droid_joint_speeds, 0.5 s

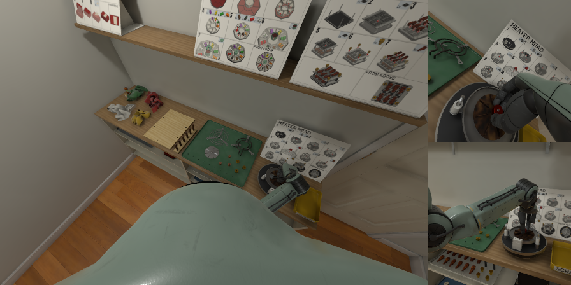R joints 65 7 97 19 -72 -31, 374 -437 969, 0 0 -100, 83 -56 0, 17, tips 20 36 148, 31 73 150, 8 72 150, -13 51 68. Torso joints 839. Base. Camera 101 -7 1807, 56 -5 -83, -10 -100 0

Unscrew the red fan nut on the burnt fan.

[0.17, 0.37, -0.51, 0.56, -0.61, -1.42, 0.98, 0.000, 0.000, 0.000, 0.000, 0.000, 0.000, 0.000, 0.000, 0.000, 0.000, 0.000, 0.000, 0.000, 0.000, 0.000, 0.000]
